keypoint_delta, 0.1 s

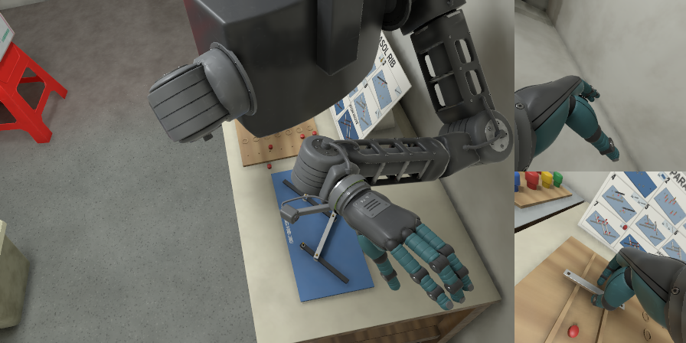R -53 1015 1012, 0 100 0, 99 0 16, 11, tips 15 28 124, 16 65 125, 6 44 75, -10 40 66. L 148 543 177, 47 55 -69, -31 84 45, 96, tips 15 12 123, 21 -106 124, 4 -106 125, -13 -107 122. Base. Camera 1048, -9 82 57, 99 11 0

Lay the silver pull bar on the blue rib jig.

R500504501500500499500500499t501499500i500500500m499500500r500500500 L500500500
